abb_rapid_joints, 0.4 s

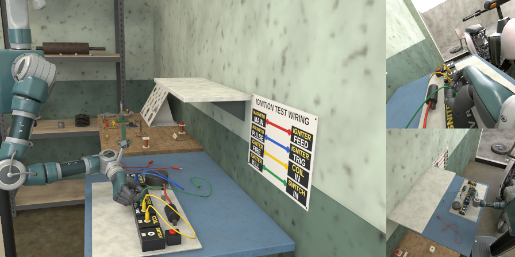R joints -26 13 12 116 -53 -86 156, 283 -483 66, 55 -68 -48, -75 -66 6, 0, tips 20 37 105, 19 55 107, 6 44 66, -10 42 58, -22 41 53. Torso joints 756. Base. Camera -232 -1448 584, 57 78 -25, 81 -59 2
MoveAbsJ [-26.3,12.6,11.9,115.8,-53.1,-86.5,155.9], vmax, fine, tool0;
g_MoveTo 0.0;
Set_thumb [19.7,37.5,104.8];
Set_index [19.5,54.6,106.6];
Set_middle [6.2,44.2,65.8];
Set_ring [-10.1,41.7,58.4];
Set_little [-21.7,40.8,53.1];
Set_torso [756.1];
Set_base [0.0,0.0,0.0];

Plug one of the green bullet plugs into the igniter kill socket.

MoveAbsJ [-26.2,13.2,11.6,115.5,-53.1,-86.7,156.5], vmax, fine, tool0;
Set_thumb [18.7,42.4,103.8];
Set_index [19.5,48.6,104.6];
Set_middle [6.2,45.1,63.6];
Set_ring [-9.9,43.0,56.7];
Set_little [-21.8,41.9,51.5];
Set_torso [754.8];
Set_base [0.0,0.1,0.0];
